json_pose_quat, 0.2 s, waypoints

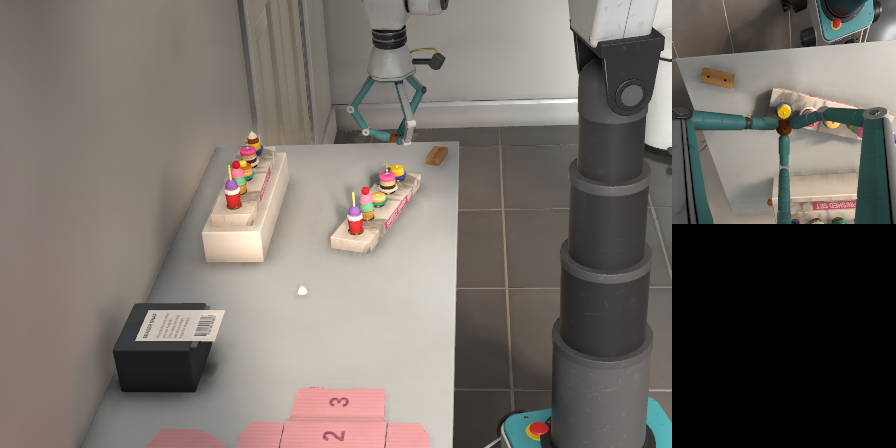R 265 -357 81, 0 0 -100, 76 65 0, 17, tips 0 -15 167, 13 8 167, -12 7 167. Base. Camera 589 1445 964, -10 -87 -49, -99 15 -8
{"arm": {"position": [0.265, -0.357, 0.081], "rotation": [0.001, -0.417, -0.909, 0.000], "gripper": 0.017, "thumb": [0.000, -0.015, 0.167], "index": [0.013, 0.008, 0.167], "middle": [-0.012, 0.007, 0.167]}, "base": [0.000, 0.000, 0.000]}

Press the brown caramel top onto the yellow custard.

{"arm": {"position": [0.265, -0.357, 0.066], "rotation": [0.001, -0.416, -0.909, 0.000], "gripper": 0.002, "thumb": [0.000, -0.013, 0.166], "index": [0.009, 0.005, 0.165], "middle": [-0.007, 0.005, 0.164]}}
